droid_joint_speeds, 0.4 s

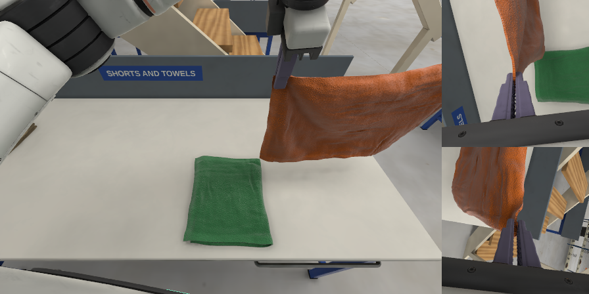R joints 105 69 -78 61 -65 79 -120, 593 -480 1212, 61 44 -66, 64 22 74, 7. L joints 104 0 -74 73 -101 100 -12, 530 -61 1162, 37 -6 -93, -92 -12 -36, 3. Torso joints 395. Base. Head 9 49. Camera 147 12 1361, 65 10 -75, 15 -99 0

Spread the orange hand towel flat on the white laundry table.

[-0.09, -0.07, -0.07, -0.08, -0.13, -0.13, 0.25, 0.95, 0.16, -0.30, -0.12, -0.48, -0.08, 0.07, -0.13, 1.00, 0.000, 0.000, 0.000, 0.000, 0.00, 0.00]
